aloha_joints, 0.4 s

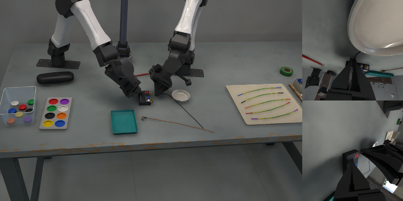R joints 47 26 107 13 57 36, 275 99 30, -8 71 -70, -34 64 69, 0. L joints 18 -15 145 31 59 -58, 262 173 14, 9 -58 -81, 99 15 0, 8. Camera 1381 96 865, -78 4 -62, -1 100 7
[0.320, -0.254, 2.530, 0.544, 1.023, -1.005, 0.11, 0.823, 0.454, 1.869, 0.231, 0.998, 0.625, 0.00]

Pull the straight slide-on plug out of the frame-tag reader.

[0.316, -0.257, 2.526, 0.561, 1.041, -1.004, 0.00, 0.820, 0.458, 1.866, 0.231, 0.988, 0.625, 0.00]
